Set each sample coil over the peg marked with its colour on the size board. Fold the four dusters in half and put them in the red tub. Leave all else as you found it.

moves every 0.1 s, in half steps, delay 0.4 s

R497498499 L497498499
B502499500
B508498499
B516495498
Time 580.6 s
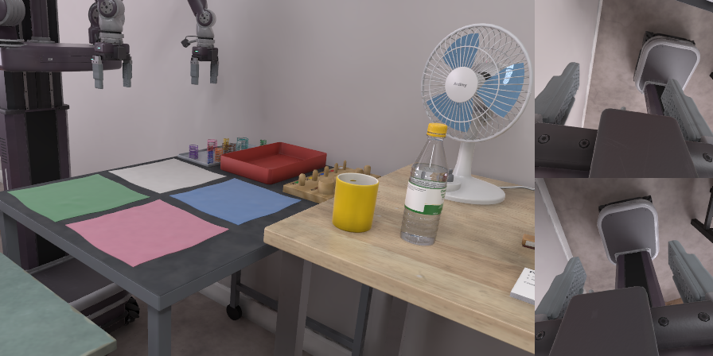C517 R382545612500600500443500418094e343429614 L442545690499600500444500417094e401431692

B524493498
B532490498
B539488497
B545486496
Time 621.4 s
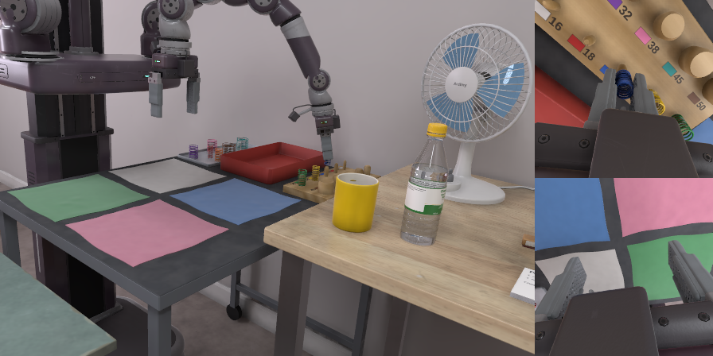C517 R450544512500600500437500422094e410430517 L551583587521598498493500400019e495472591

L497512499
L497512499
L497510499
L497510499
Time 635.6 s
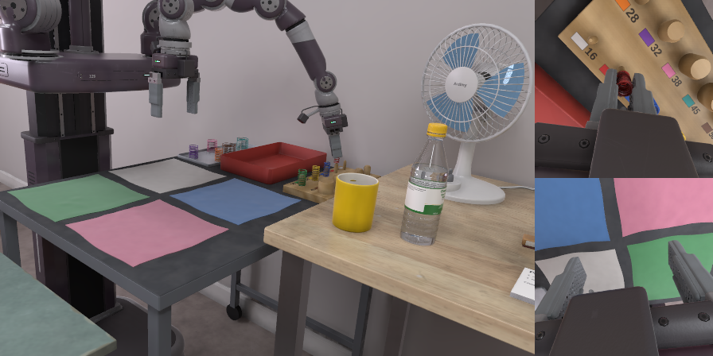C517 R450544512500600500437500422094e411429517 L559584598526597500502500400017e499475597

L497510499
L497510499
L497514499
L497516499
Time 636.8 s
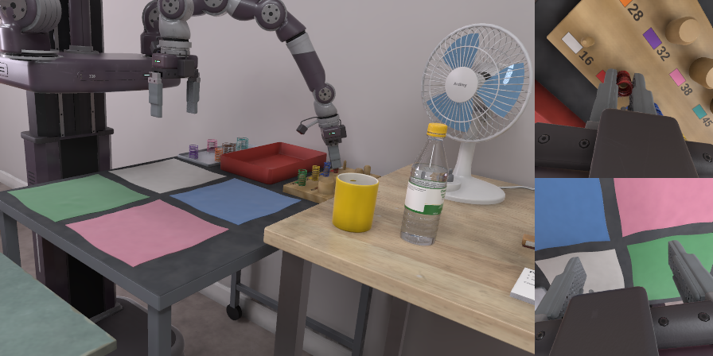C517 R450544512500600500437500422094e411429517 L559592598526596500502500400017e500482597

hold
L496494500
L496488500
L498480501
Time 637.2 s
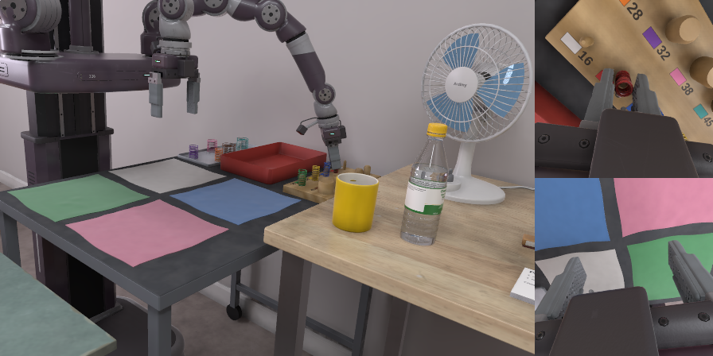C517 R450545512500600500437500422094e411429517 L559593598526597500501500400024e500482597

L498470501
L497462499
L497456499
L497458499
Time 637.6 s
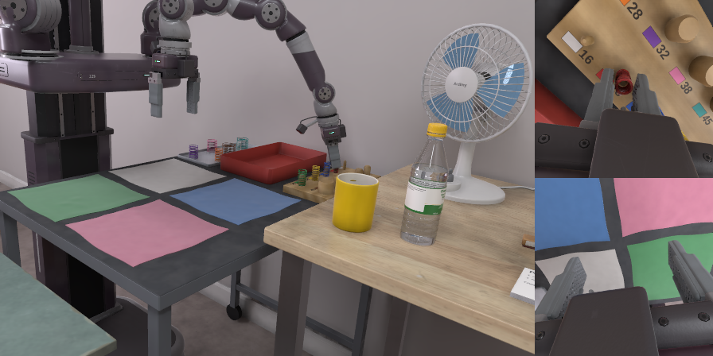C517 R450544512500600500437500422094e411429517 L559591598526597500501500400024e500482597

L497474499
L497490499
hold
hold
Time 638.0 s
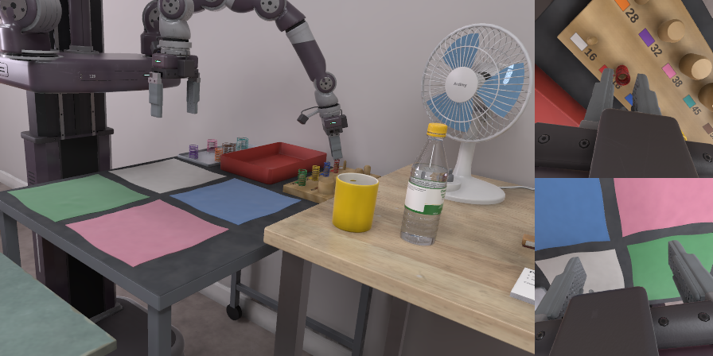C517 R450544512500600500437500422094e411429517 L559583598526596500501500400024e499475597

L489496514500496500500
L481496530500494500500
L472496543500490500500
L463494555500488500500
L454494568500484500500
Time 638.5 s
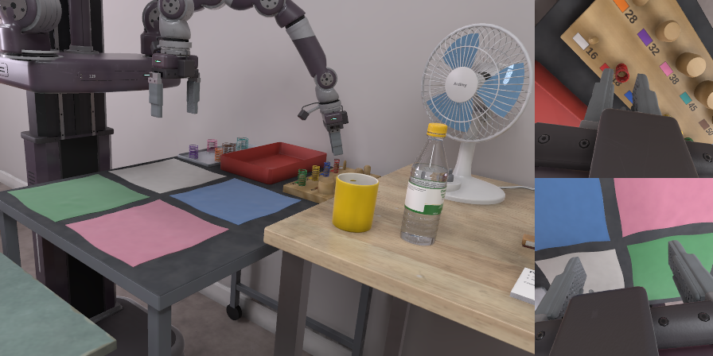C517 R450544512500600500437500422094e411429517 L559581598526597500501500400024e499473597

L444494580502480499500
L436494582502480499500
L431492577500480500503
L430492574501478502500
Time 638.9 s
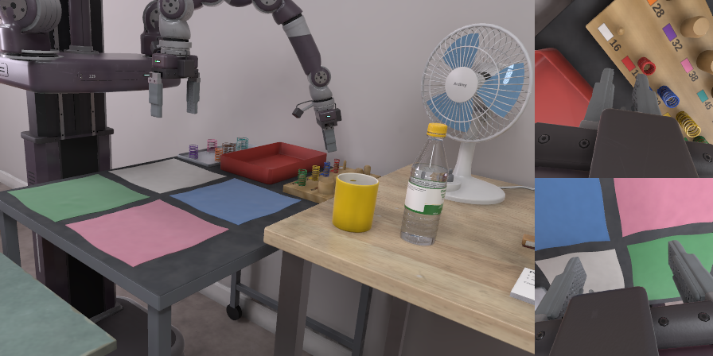C517 R450544512500600500437500422094e411429517 L554581607526597502508500400024e497469602

L426494571501478502500
L420494567500478500500
L416492565500478500500
Re502500499 L414492561500478500500e447488533
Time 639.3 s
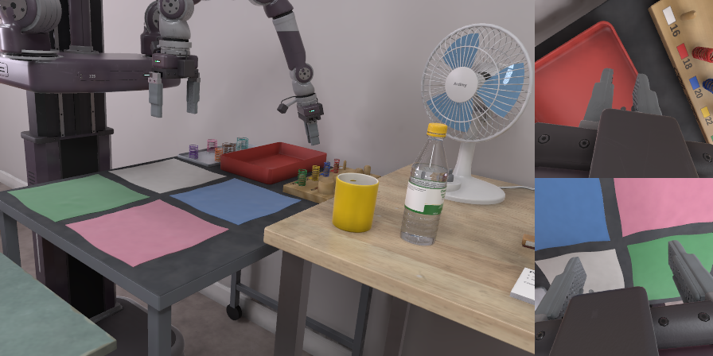C517 R450544512500600500437500422094e411429517 L541580624526596506523500403027e492464612

Re504500500 L410494557500476500500e432496525
Re504500500 L405492552501476502500e424498518
Re504498500 L403492547501476502503e424496514
Re504498500 L400492542501474502500e423498507
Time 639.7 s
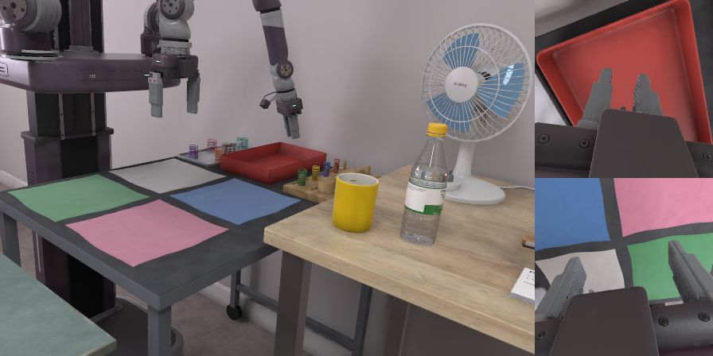C517 R450544512500600500437500422094e411429516 L524579638524596510539500408027e485459621

Re504498500 L401494534500474500500e425498502
Re504500500 L400498528501474502500e427502497
Re503498501 L408504522501476502500e433510491
Re503498501 L433520514501484502500e451526491
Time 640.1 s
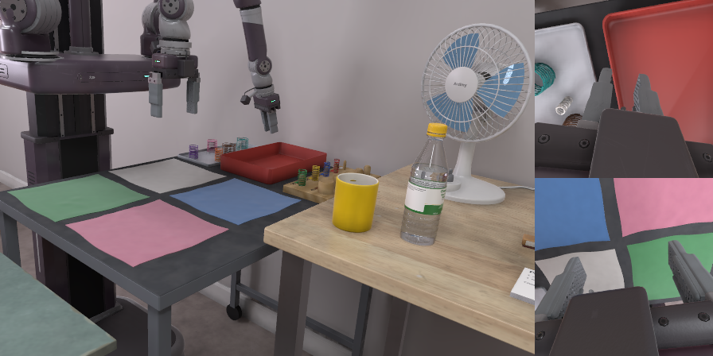C517 R450544512500600500437500422094e412429516 L505578649522596514555500416030e470457625

Re503498501 L460536509501490502500e472540494
L480534505e488536499
Re497502499 L493524504500498500500e497524504
L496512502500500500500e499512503
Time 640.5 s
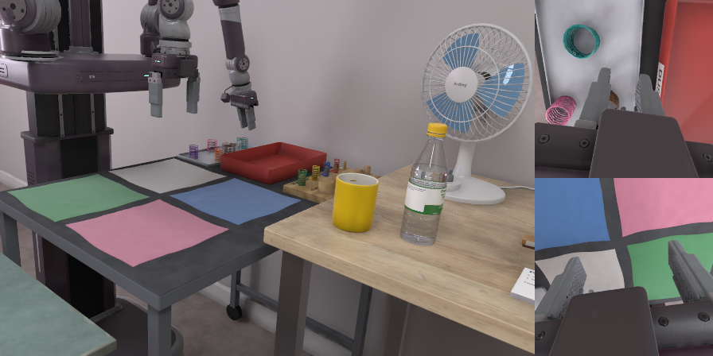C517 R450544512500600500437500422094e412428516 L485578654519596518570500428030e455457625

Le498504501
hold
hold
hold
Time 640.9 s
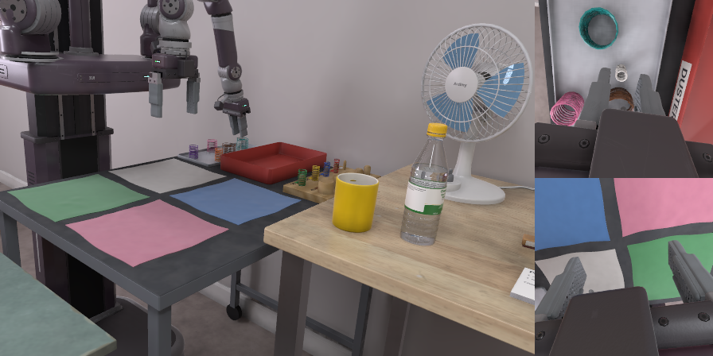C517 R450544513500600500437500422094e412428516 L480585655518597519573500432030e452464625

hold
L499508498
L497518499e509516509
L497526499e514518515
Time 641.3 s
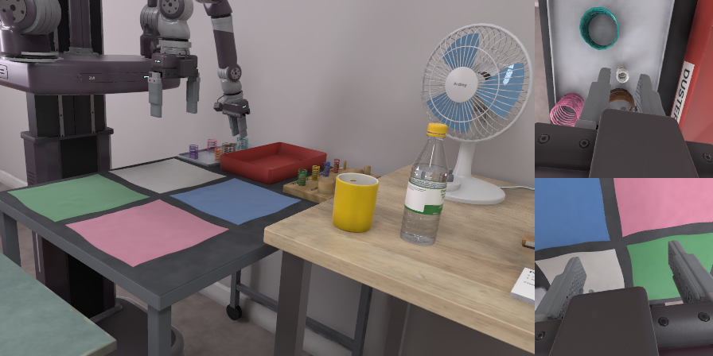C517 R450544512500600500437500422094e412428516 L480585655518597519573500431030e452465625

L499530498e519520520
L499528498e517524516
Re500502500 L497526499e513522512
L497520499e513516512
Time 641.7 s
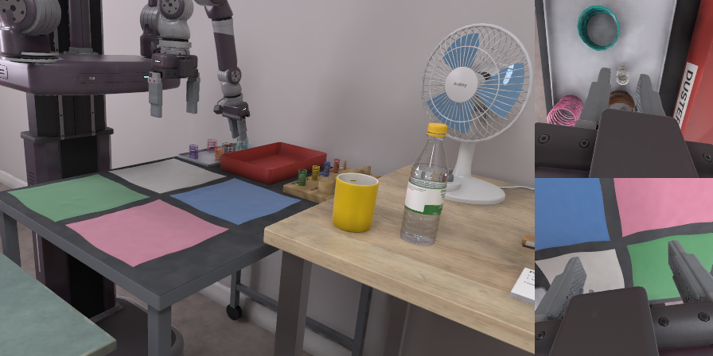C517 R450544512500600500437500422094e412428516 L479588655518597519573500431030e452467626

L500512500e513510512
L499506498e507504505
Le501502502
hold
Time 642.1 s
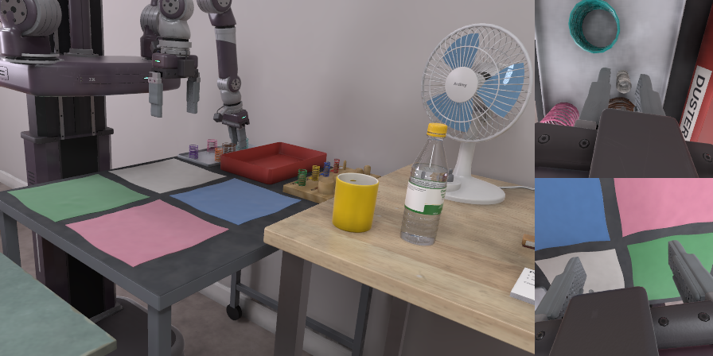C517 R450544512500600500437500422094e412429516 L479595655518597519573500431030e456472630

L497498499
L497498499500500500497
hold
L497498499500500500497
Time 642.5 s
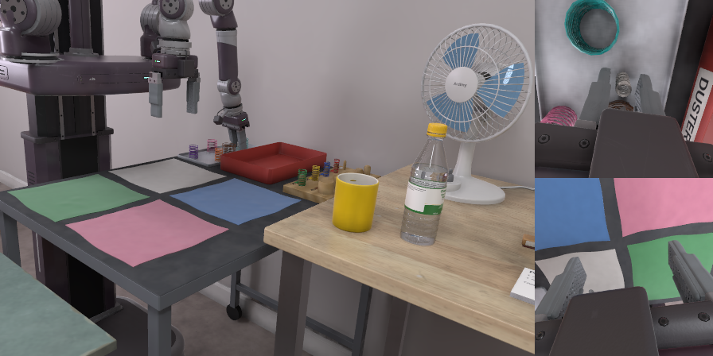C517 R450544512500600500437500422094e412429516 L480596655518597519573500431030e458473631

hold
L499498498500500500497
L500498500
L498498501502500499497
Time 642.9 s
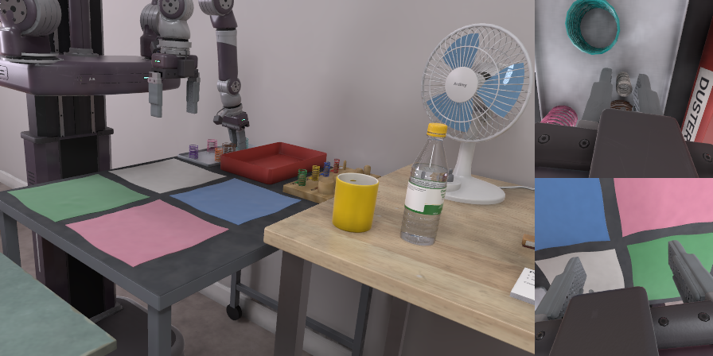C517 R450544512500600500437500422094e412429516 L480596655518597519573500431024e457473631

hold
L499498498500500500497
hold
L497498499500500500497
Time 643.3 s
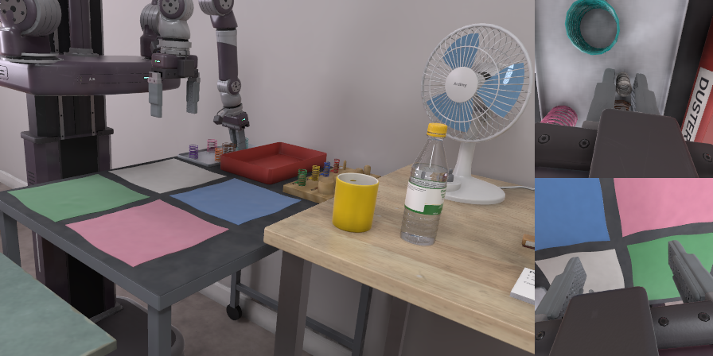C517 R450544512500600500437500422094e412429516 L480596655518597519573500431018e457473631

L497498499
hold
hold
L499484498
Re502500499 L499466498e501468502
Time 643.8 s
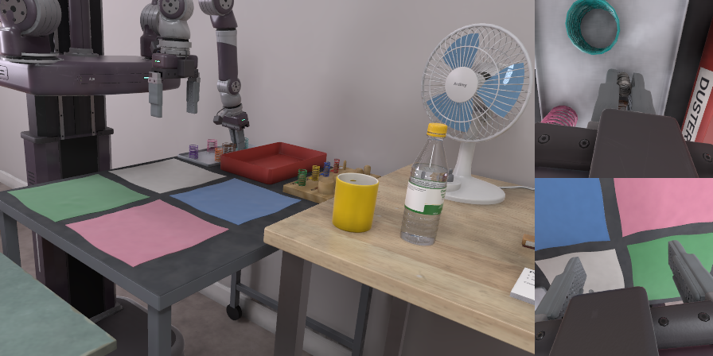C517 R450544512500600500437500422094e412429516 L479596655518597519573500431015e457473631

L497446499
L503434501
Re499500498 L527428500500506500497e505440488
Re498500501 L554432500500514500500e527444495
L581456497498518501500e543470496
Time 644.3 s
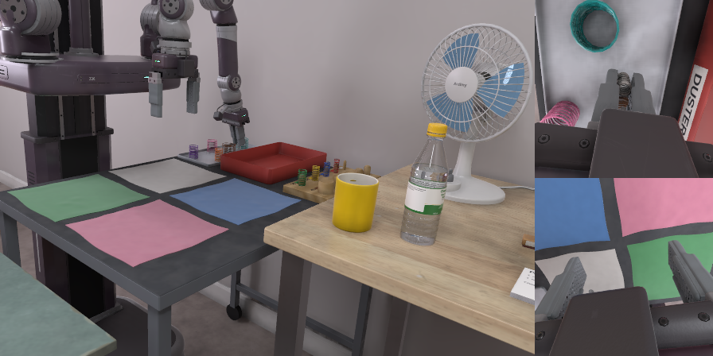C517 R450544512500600500437500422094e412428516 L479591654518597519573500431015e457470631

Re501498502 L598484491498522501500e560494499
Re498500501 L605496483500524500500e575502502
Re496502502 L605498474500524500500e580502500
L602496467502522499500
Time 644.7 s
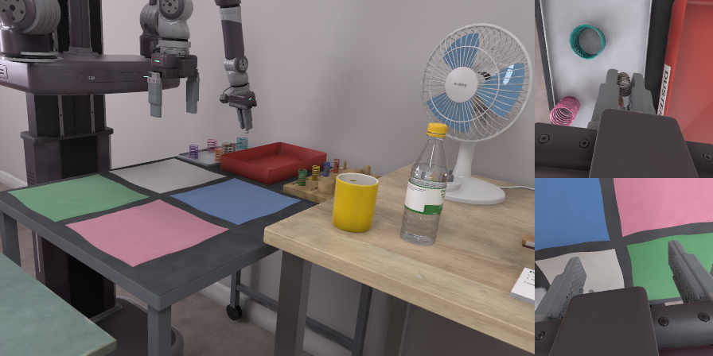C517 R450544512500600500437500422094e412429516 L488577655519596518568500427015e459456629

L597496462501522497500
L577496466502516499500
L553496471500512500500
L540496477499510498500
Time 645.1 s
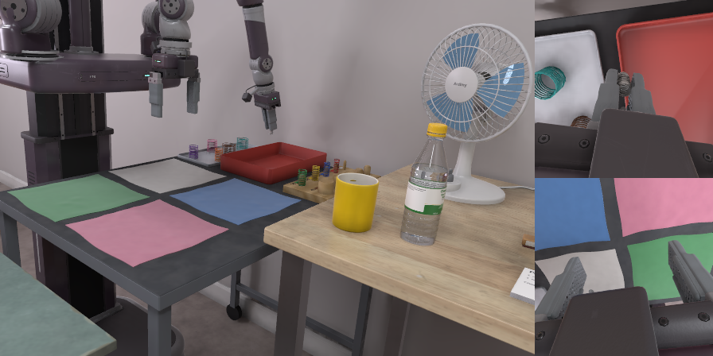C517 R450544513500600500437500422094e412429516 L510577652521597514554500416015e474456629

L536500478499510498500
L542498477499510498500
L559498461500514500500
L579496447502518499500
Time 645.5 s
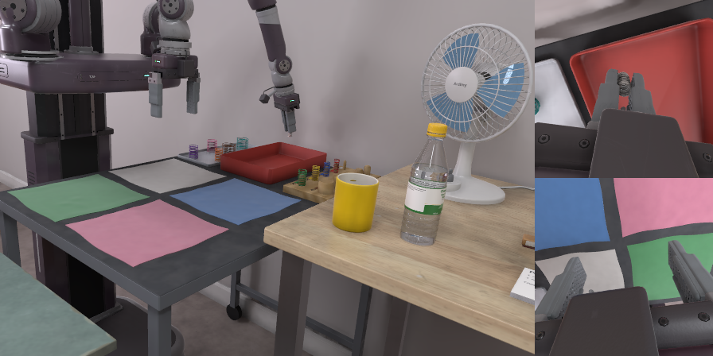C517 R450544512500600500437500422094e412429516 L525576645523597512544501410015e482459624

L583498438501520497500
L580498433499520498500
L575496431499520498500
L571496428499518498500
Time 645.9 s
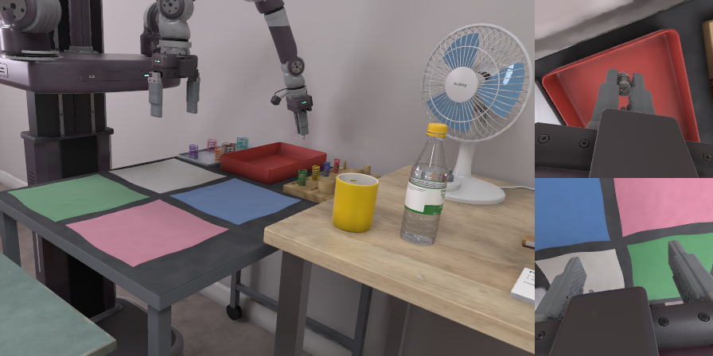C517 R450544512500600500437500422094e412429516 L537576639524597509535501406015e486462620

L566498426499518498500
L559502430499516498500
L545512443499514498500
L529520461499510498500
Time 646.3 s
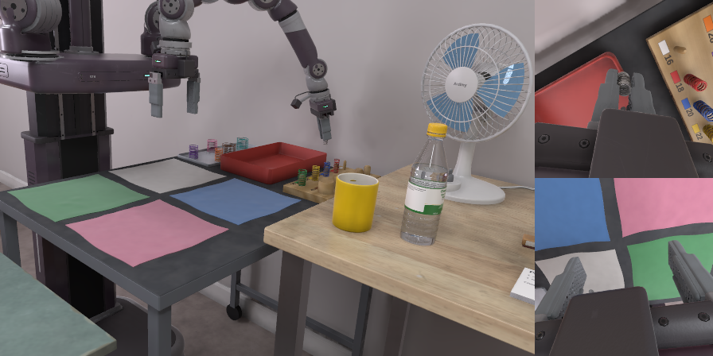C517 R450544512500600500437500422094e412429516 L555576624525597506521501402015e494468612

L512522480
L502520495
hold
L496500502
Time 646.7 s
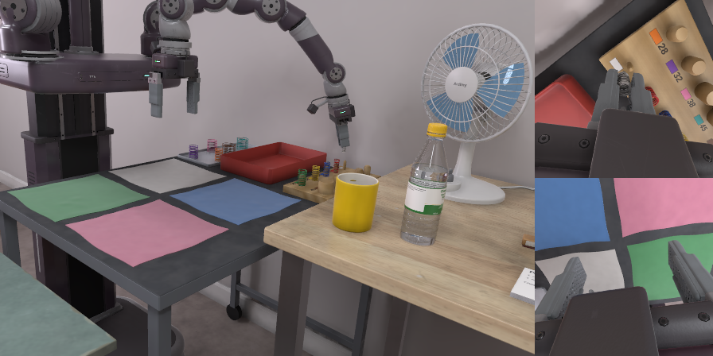C517 R450544512500600500437500422094e412429516 L567579610525597503510500400015e499476604

hold
L497498499
hold
L497498499
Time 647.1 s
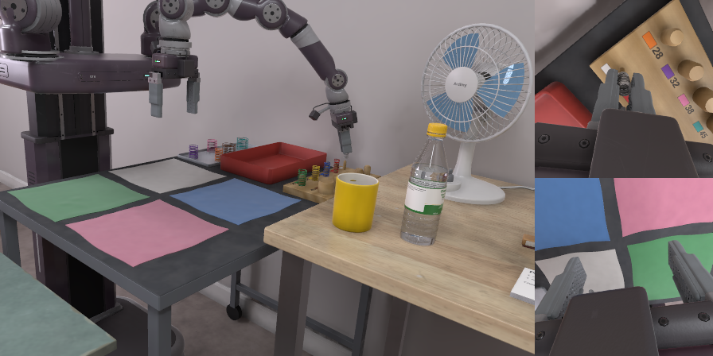C517 R450544512500600500437500422094e412428517 L568582609526596502509500400015e500481603

L497500499
L497502499
L497506499
L496508500
L496510500
L497510499
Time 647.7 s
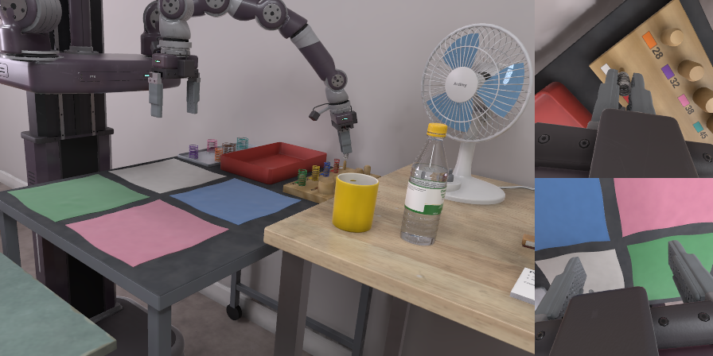C517 R450544512500600500437500422094e412429516 L568583609526596502509500400015e500482603

L497510499
L497510499
L497510499
L497510499
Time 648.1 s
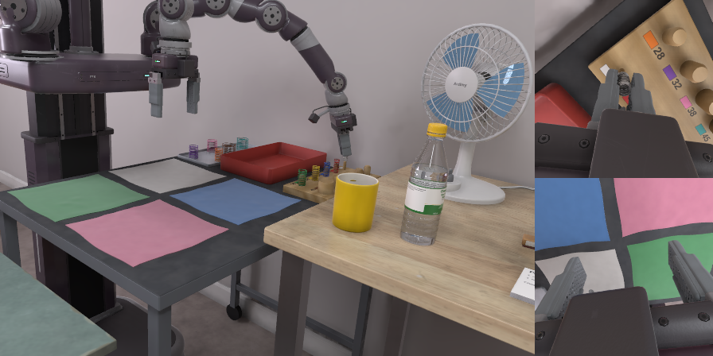C517 R450544512500600500437500422094e412429516 L568585609526596502509500400015e501483603

L497512499
L497514499
L497514499
L497510499
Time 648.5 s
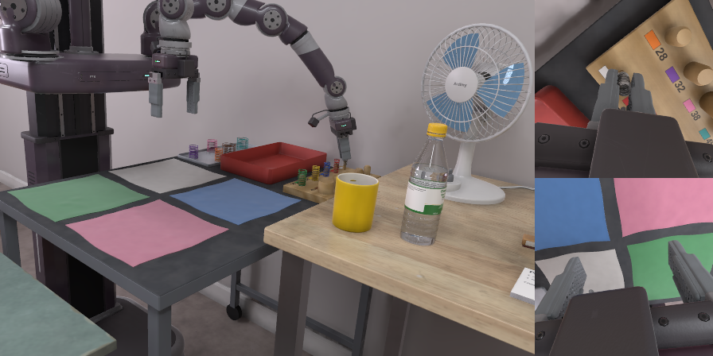C517 R450544512500600500437500422094e412429516 L568588609526596502509500400015e501486603

L498506501
hold
hold
L497502499500500500507
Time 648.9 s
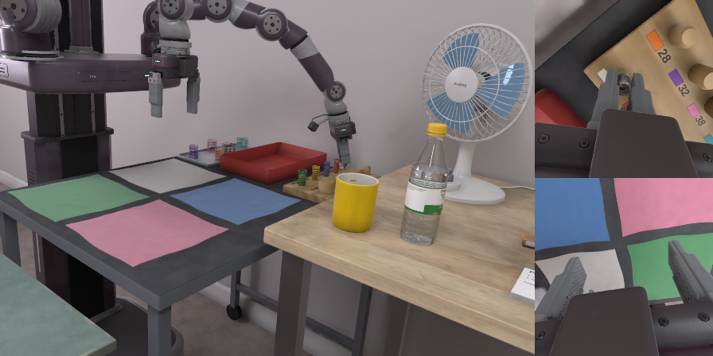C517 R450544512500600500437500422094e412429516 L568592609526596502509500400015e501489603

hold
hold
L498492501
L496484500
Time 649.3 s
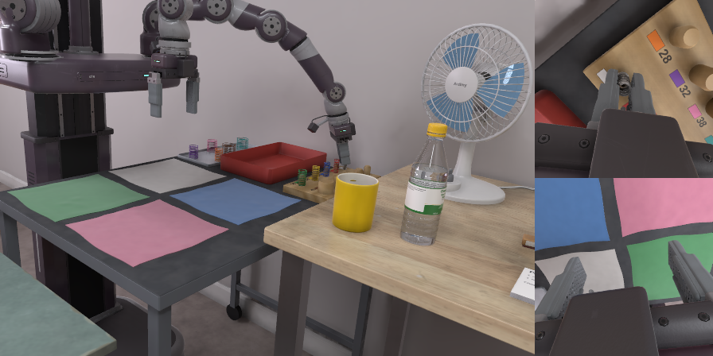C517 R450544512500600500437500422094e412429516 L568592609526596502509500400015e501490603

L496472500
L497462499
L497458499
L496456500
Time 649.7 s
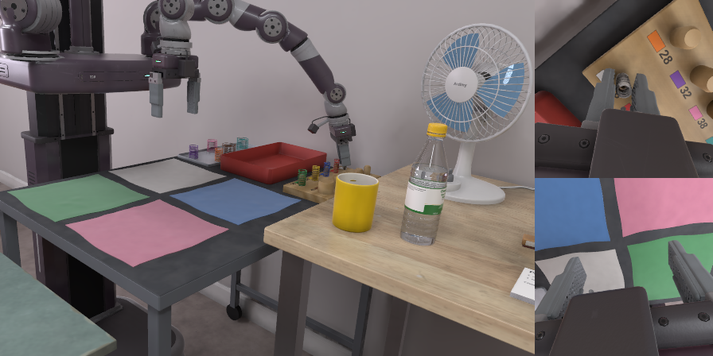C517 R450544512500600500437500422094e412429517 L568593609526596502509500400022e501490603

L496466500
L497484499
hold
hold
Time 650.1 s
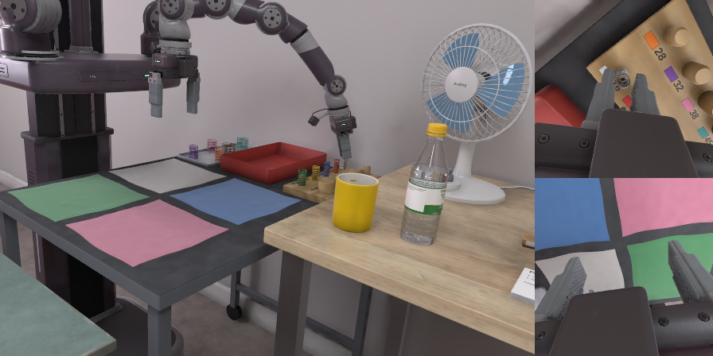C517 R450544512500600500437500422094e412429516 L568586609526596502509500400022e501484603

L495498503
L484496508500498500500
L471496514500496500500
L458494523500494500500
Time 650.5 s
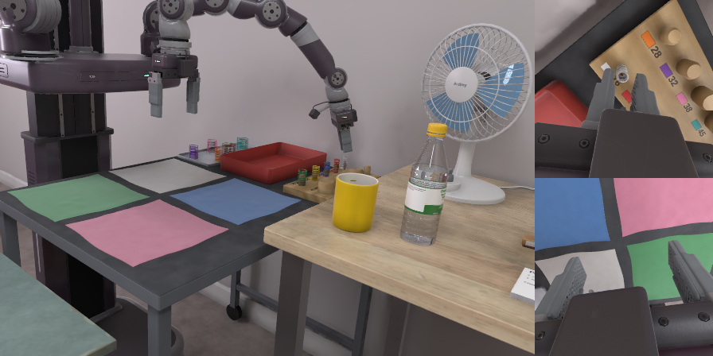C517 R450544512500600500437500422094e412429516 L568581609526596502509500400022e500480602

L444494531502492499504
L429494536501490497500
L415494541499490498500
L411494541500488500500
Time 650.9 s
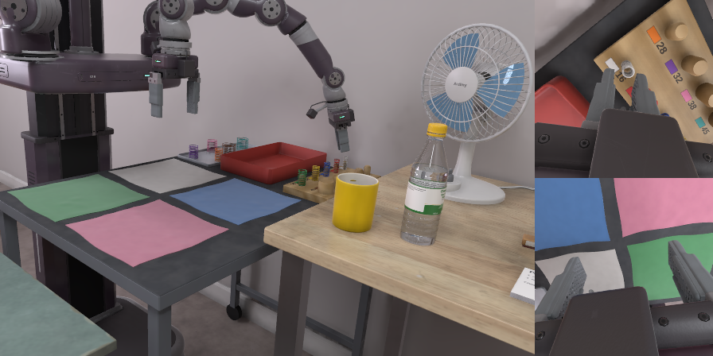C517 R450544512500600500437500422094e412429516 L565581610526596503510500401022e499478603

L409494537502486499503
L406494532502488499500
Re502500499 L404494528502488499500e453476517
Re504500498 L404494526499486498500e428490509
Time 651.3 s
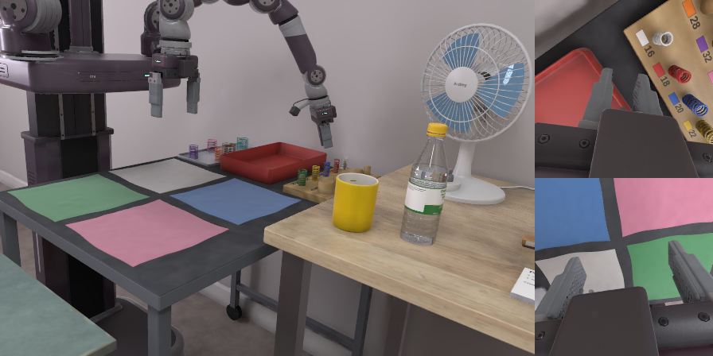C517 R450544512500600500437500422094e412429516 L551580618528596505517500401026e494469608

Re504500500 L402494523502486499504e411498502
Re504500500 L402494518502486499500e405502494
Re504500500 L406494514502488499500e407502489
L430496508502490499500
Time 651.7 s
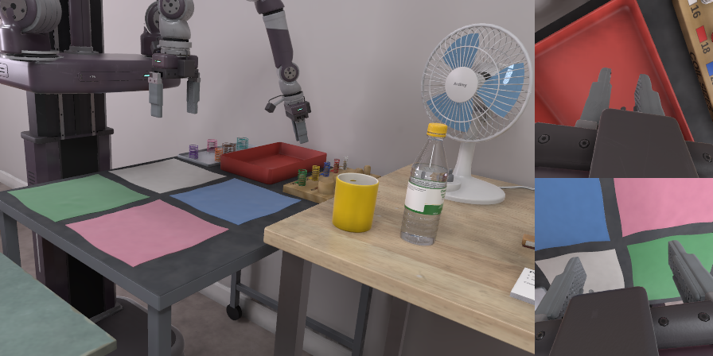C517 R450544512500600500437500422094e412429516 L531579625528596508526500404029e485461612

L453498504500492500500
L464498500
L466496499500496500503e484490499
Re503496501 L465496502500494500500e489488501
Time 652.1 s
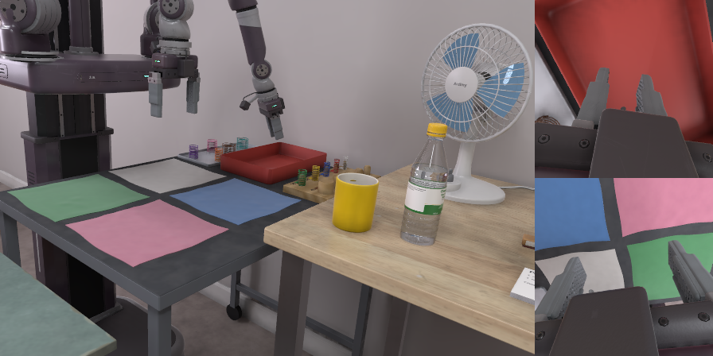C517 R450544512500600500437500422094e412428516 L510578629529595511536500407033e465460612

Re500500500 L453496501503492501500e491486505
Re491506500 L428496498502490499500e490478507
Re494504501 L410494494502488499503e491472513
Re496500502 L402494489502486499500e497476517
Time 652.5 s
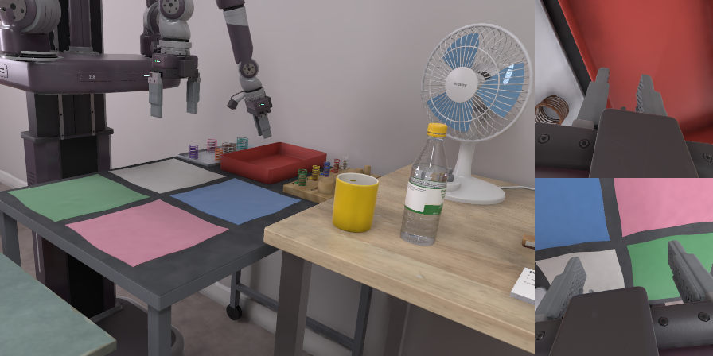C517 R450544512500600500437500422094e413428516 L501578629530595512540499408036e458460611

Re498500501 L405496485502486499500e505484522
Re496502502 L409504479501486497500e511500526
L424514478501488497503e516520528
L450528485502492499500e525540528
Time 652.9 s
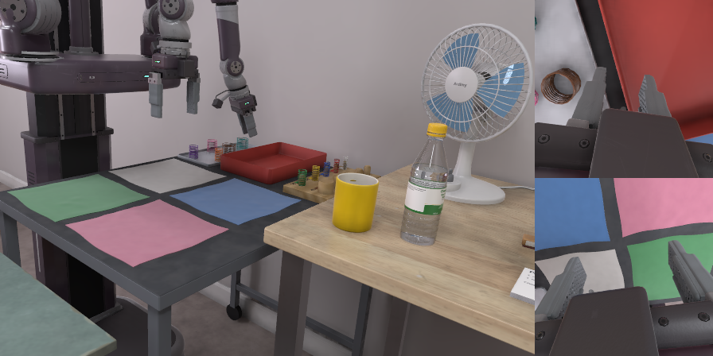C517 R450545512500600500437500422094e412429516 L487577628529595515546500411039e456455612

L473536491e533548526
L489532496e528542520
L496522497
hold
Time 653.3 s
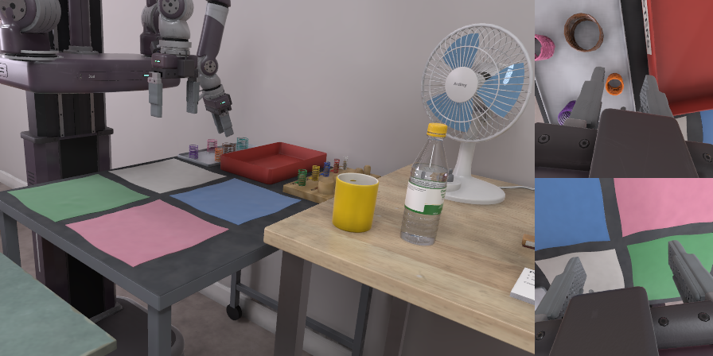C517 R450544512500600500437500422094e412429517 L468578625529594519555500416042e457455618

L497500499
hold
hold
hold
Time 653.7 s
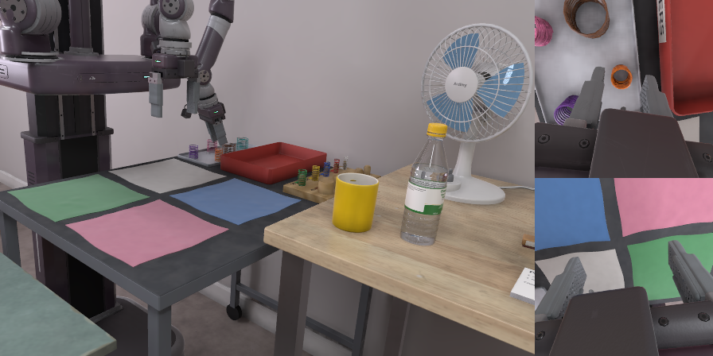C517 R450544513500600500437500422094e411429517 L465585624528594520556500417042e463464622

hold
L499498498
hold
hold
L498508501500498500500
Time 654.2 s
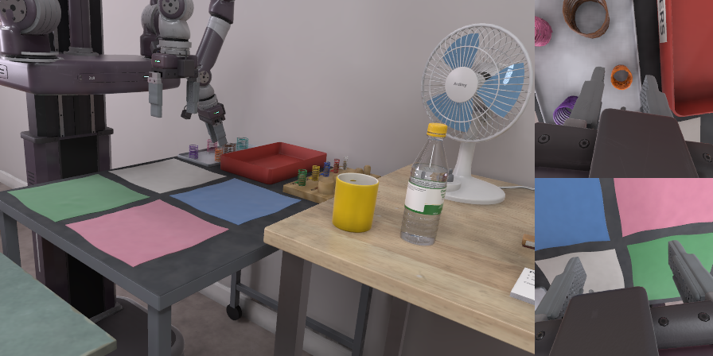C517 R450544512500600500437500422094e411429517 L465585624528594520556500417042e463464622

L498520501
Re502500499 L498526501e513532512
Re504500498 L498530501e517538516
Re504500498 L500528500e515536512
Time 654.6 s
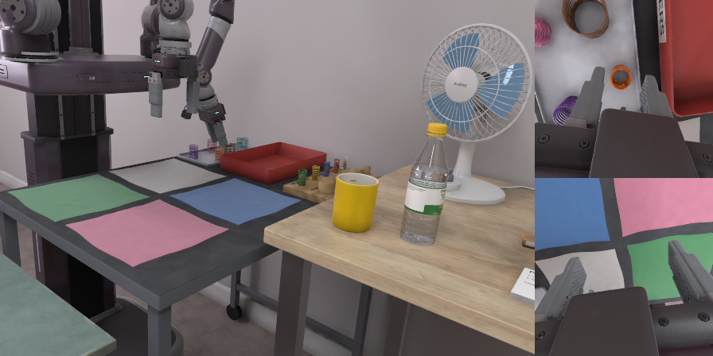C517 R450544512500600500437500422094e411429517 L465586624528594520556500417042e463464622

L497526499
L497520499
L496512497
L499504498
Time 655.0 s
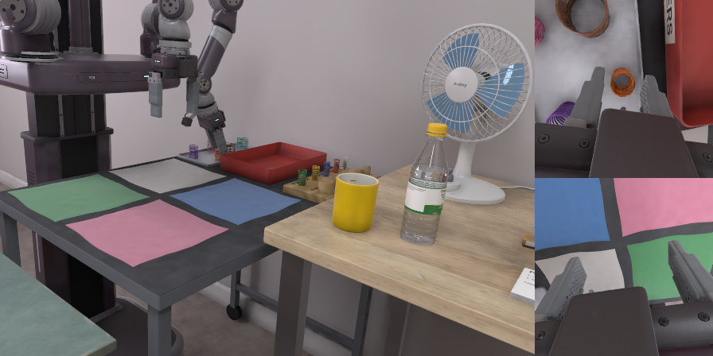C517 R450544512500600500437500422094e411429517 L465592624528594520557500418042e466471624

hold
hold
L497500499500500500497
hold
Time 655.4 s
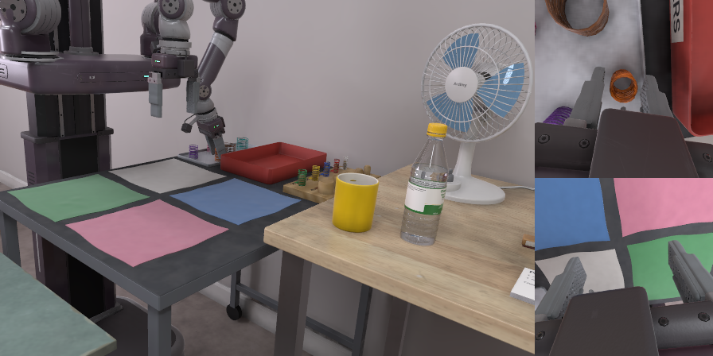C517 R450544512500600500437500422094e411429516 L465596624528594520557500418042e467476625

L497498499500500500497
hold
L497498499500500500497
hold
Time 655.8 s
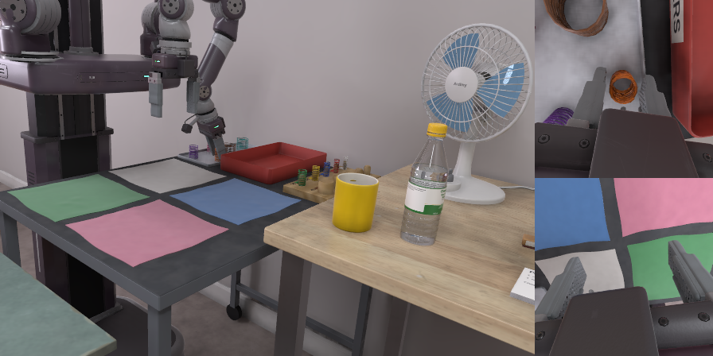C517 R450544512500600500437500422094e411429517 L465597624528594520557500418039e467477625

L497498499500500500497
hold
L499498498500500500497
hold
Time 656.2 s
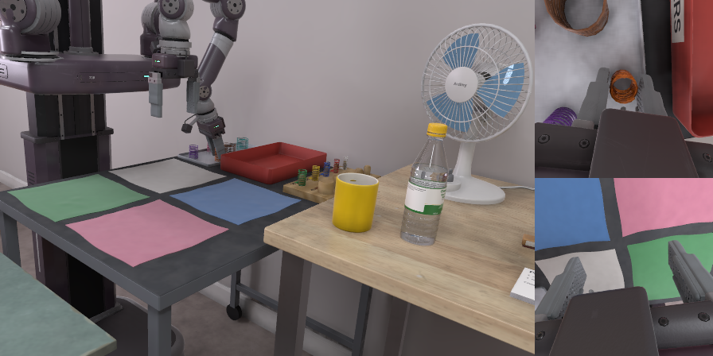C517 R450544512500600500437500422094e411429517 L465596624528594520557501418033e467477625

L497498499499500498497
hold
hold
hold
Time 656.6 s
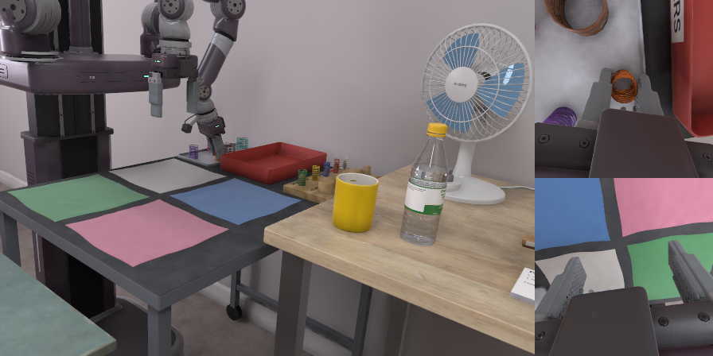C517 R450544512500600500437500422094e411429517 L465596624528594520557501418028e467476624

L500484500
L500466500
L497450499
L500438500
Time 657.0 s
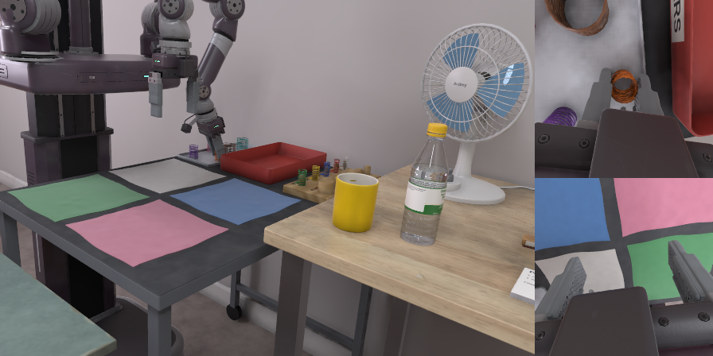C517 R450544512500600500437500422094e411429517 L465596624528594519557500418027e467477625

L521430507500504500500
L545432513500508500500
L567454518500510500500
L586478519500512500500
